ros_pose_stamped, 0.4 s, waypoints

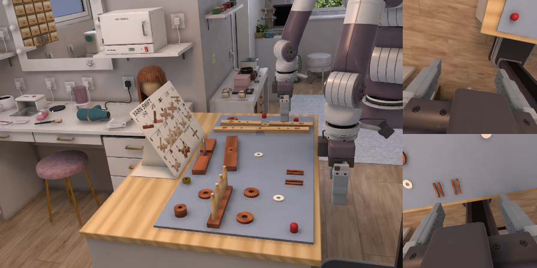R 350 1 220, 0 0 -100, 0 -100 0, 94. L 204 518 246, 0 0 -100, 0 -100 0, 94. Base. Camera 269 1273 703, 28 -88 -40, -96 -27 -8
right_pose: {position: {x: 0.3498, y: 0.0014, z: 0.2199}, orientation: {x: 1.000, y: 0.000, z: -0.001, w: 0.001}}
right_gripper: {position: 0.0940}
left_pose: {position: {x: 0.2039, y: 0.5176, z: 0.2456}, orientation: {x: 1.000, y: 0.000, z: -0.001, w: 0.001}}
left_gripper: {position: 0.0940}
base: {forward: 0.0000, left: 0.0000, turn_left: 0.000}

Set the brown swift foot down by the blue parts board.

right_pose: {position: {x: 0.3498, y: 0.0017, z: 0.1689}, orientation: {x: 1.000, y: 0.000, z: 0.000, w: 0.001}}
left_pose: {position: {x: 0.2035, y: 0.5181, z: 0.1936}, orientation: {x: 1.000, y: 0.000, z: 0.000, w: 0.001}}
base: {forward: 0.0001, left: 0.0001, turn_left: 0.001}
